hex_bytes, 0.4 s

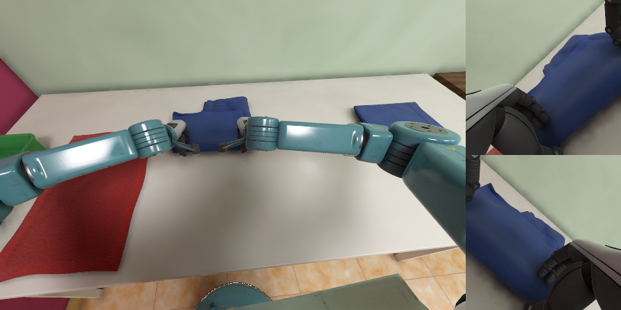R 31 457 410, -5 99 15, -6 -16 99, 40, tips 15 20 125, 21 74 125, 4 74 125. L -157 458 397, 3 99 16, 6 15 -99, 40, tips 15 -19 124, 21 -74 126, 4 -74 125. Base. Head -10 52. Camera 1288, 0 79 62, 100 0 0

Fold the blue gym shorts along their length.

8017F98328008008009598008008008008008008008008007FC807835800800800951800800800800800800800800800800800800800800
